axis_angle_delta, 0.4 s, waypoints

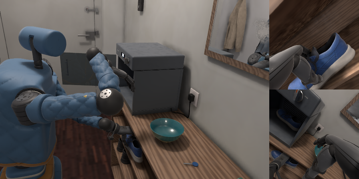R 497 -104 1021, 10 0 -99, 99 0 10, 96, tips 17 -13 122, 29 106 123, 6 107 125, -18 107 121. L 603 -25 624, 36 1 -93, -93 1 -36, 50, tips 17 -11 124, 26 -77 124, 6 -78 124, -16 -81 121. Camera 260 -1031 1429, 29 87 -39, 95 -30 5

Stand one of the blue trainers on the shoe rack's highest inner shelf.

right position: 0.0 0.0 -0.1; rotation: -0.08 0.99 0.13 0.5
left position: 5.2 -4.5 -2.6; rotation: -0.63 0.63 -0.45 1.4; gripper: 3.6; thumb: 0.1 -1.8 -0.2; index: 0.1 0.6 0.0; middle: 0.0 0.6 -0.1; ring: -0.1 0.1 0.0
